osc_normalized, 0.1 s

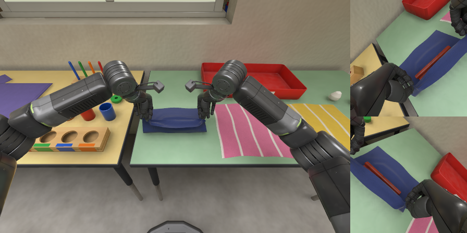R 527 -109 86, -25 2 -97, 95 17 -25, 0, tips 13 50 120, 18 61 126, 4 55 124, -12 52 121, -28 55 110. L 524 112 86, -25 -2 -97, -96 17 24, 0, tips 16 -44 122, 22 -57 126, 4 -55 124, -12 -51 121, -28 -53 109. Base. Head 0 40. Camera 142 0 512, 68 0 -74, 0 -100 0

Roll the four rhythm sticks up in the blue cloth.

[0.006, -0.001, 0.003, 0.000, 0.007, 0.000, 1.00, 0.000, 0.000, 0.000, 0.000, 0.000, 0.000, 0.000, 0.000, 0.000, 0.000, 0.000, 0.000, 0.000, 0.000, 0.000, 0.009, 0.000, 0.004, 0.000, 0.008, 0.000, 1.00, 0.000, 0.000, 0.000, 0.000, 0.000, 0.000, 0.000, 0.000, 0.000, 0.000, 0.000, 0.000, 0.000, 0.000, 0.000, 0.000, 0.000, 0.000, 0.000, 0.000]
